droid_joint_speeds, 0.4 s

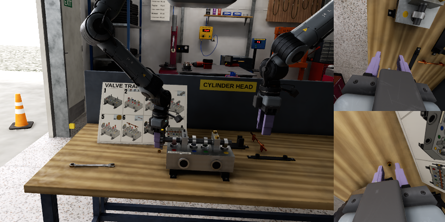R joints 35 25 -127 89 -21 -47 -114, 95 -142 43, 0 0 -100, -96 27 0, 32. L joints 67 44 -125 111 -45 -31 58, 276 231 201, 0 0 -100, -100 0 0, 46. Torso joints 716. Base. Camera 1118 -81 495, -96 -3 -28, -5 100 4

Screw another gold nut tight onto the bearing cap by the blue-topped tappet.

[-0.01, -0.01, 0.00, -0.03, 0.01, 0.01, -0.01, 0.77, 0.00, 0.00, 0.00, 0.00, 0.00, 0.00, 0.00, 0.51, 0.000, 0.000, 0.000, 0.000]
